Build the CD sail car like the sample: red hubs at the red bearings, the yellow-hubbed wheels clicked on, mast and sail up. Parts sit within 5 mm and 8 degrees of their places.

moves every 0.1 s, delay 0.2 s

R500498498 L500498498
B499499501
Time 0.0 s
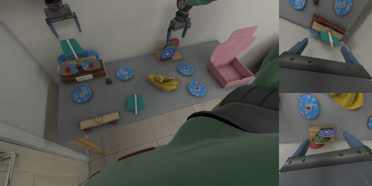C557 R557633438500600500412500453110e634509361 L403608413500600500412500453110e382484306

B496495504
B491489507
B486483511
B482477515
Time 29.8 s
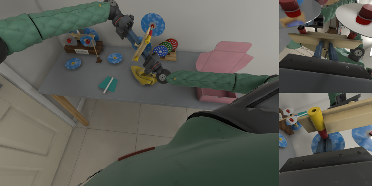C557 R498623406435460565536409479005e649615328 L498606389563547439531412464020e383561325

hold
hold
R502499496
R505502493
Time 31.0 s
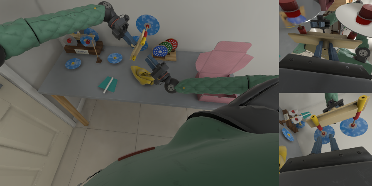C557 R511631394434462565537408484026e658602324 L489614397570552451527417450020e375568320

R497498510481490501500 L471537530529489496500
R494498513479491501500 L473537529529488497500
R491498515478492501500 L475535527529488499500
R488499517475493501500 L475535526529487501500
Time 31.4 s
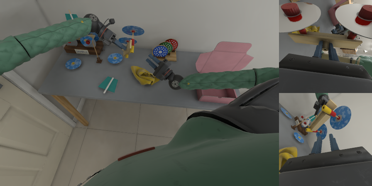C557 R511632398425477562538409513026e661592328 L476632410580558485529441425020e365579310

R486499520473495500500 L477533525528487502500
R484499519473497499500 L480530522526487503500
R484499518474498498500 L484526518523488503500
R485498514478500498500 L489519513518491503500
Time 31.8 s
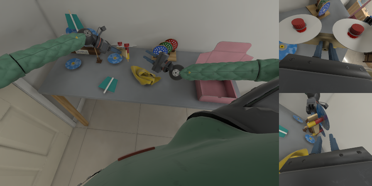C557 R506633406420499560537420548026e660589332 L465647422578558523544474414020e358589301

R487498513481502498475 L491515510515492503500
R487499512482503498500e486495522 L494512507512493503500
R488500512483503498500e485496521 L494510506510494503500
R487500511483503498500e484496522 L494509505508495503500
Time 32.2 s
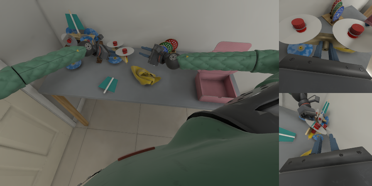C557 R500633413420519557535438570020e656585339 L461656428571553546556498417020e356594297

R487500512483504498500e482497523 L494508505508495502500
R484500513481506497500e479501525 L495508504507495502500
R482500514480507497500e476503526 L496507503506496502500
R479500516478509496500e470502531 L497504502505497502500
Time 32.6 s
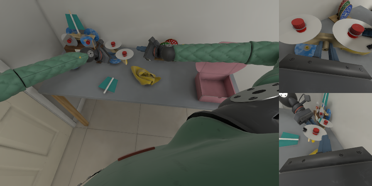C557 R494633419424535555538455581000e650583348 L458660431565549558562509422020e356594298

R477500519476512495500e464503535 L498504500504498501500
R473500520475514494500e458507537 L499501499
R472501520475515493500e451511537 L500501498
R470499520475516492500 L501499498
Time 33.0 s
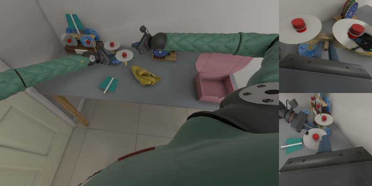C557 R485634427434556550548480585000e637584360 L457664432562547563565515425020e356592298

R469499520476518491500 L501500498
R469499521478519490500 L501501498
R469499521479520489500 L501500497
R468498520480521489500 L501500497
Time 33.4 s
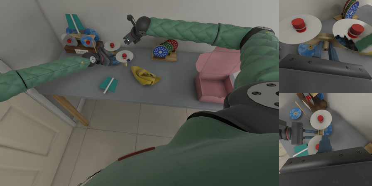C557 R473635436453579540567502575000e615588374 L457665432562547563565515425020e357594298

R467500520481522488500e422511527 L501499498
R467506520483522487500e418511523 L501500497
R467514519484521486500 L501500497
R473519515488517488500 L501499498
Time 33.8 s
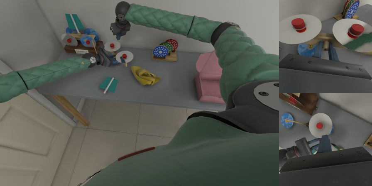C557 R459635445477594525586508550000e586591385 L457666432562547563565515425020e358594297

R482522509492512492500 L501499498
R492520505497507496500
R498515501
R501508499 L502496498
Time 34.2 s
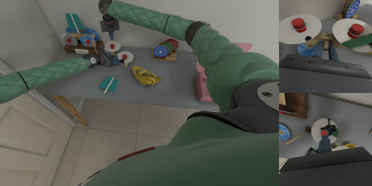C557 R450644451496599511596501529000e567592388 L458667431562547563565515425020e359595297

R500502499500500500500
R499499499
hold
hold
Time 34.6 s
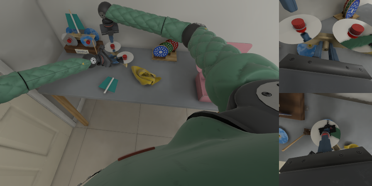C557 R450647451496599512596500528000e565593388 L458667431562547563564515425020e358595297

hold
hold
hold
hold
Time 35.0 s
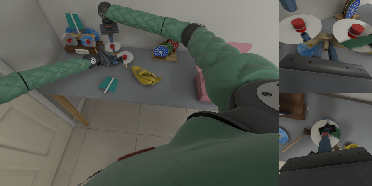C557 R450648451497599512596500528000e566593388 L458667431562547563565515425020e359595297

hold
R499499499 L502499498
R500500499 L503501498
R500501499 L503501497
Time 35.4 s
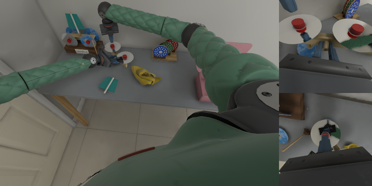C557 R450648451496599512596500528000e566593388 L458667431562547563565515425020e359595297

R500502499 L503501498
R500503499 L502503498
R500504499 L502505498
R500505499 L499504499
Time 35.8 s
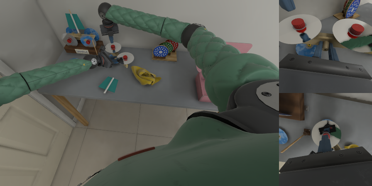C557 R450649451496599512596500528000e566594388 L459670431562547563564515425020e360597297

R500505499 L499502501
R501505499 L500500501
R501505499 L504500500
R500504499 L504499498
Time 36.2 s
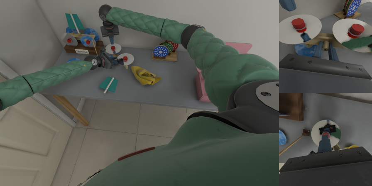C557 R450652452497599512596500528000e566595387 L458672432562547563565515425020e361601296

R500503499 L503500496
L500499495
R500500499 L499499495
R499502499 L499499497
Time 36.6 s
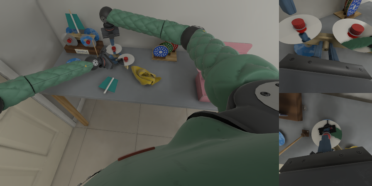C557 R450654452497599511596500528000e565596387 L459673432562547563565515425020e361601296

R499505499 L501500500
R500508499
R501511499
R500514498
